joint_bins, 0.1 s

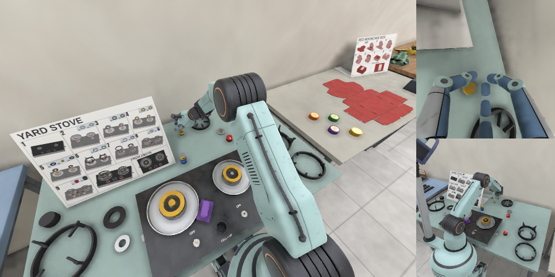R joints 7 45 81 71 33 -29, 686 33 59, 52 43 -74, 75 -64 15, 17, tips 0 -26 147, 10 6 147, -10 6 147. Torso joints 220. Base. Head -28 49. Camera 44 174 684, 58 -30 -76, -46 -89 0

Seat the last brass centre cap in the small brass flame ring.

126 128 123 103 128 159 81 128 128 128 128 128 128 128 128 128 128 128 128 128 128 128
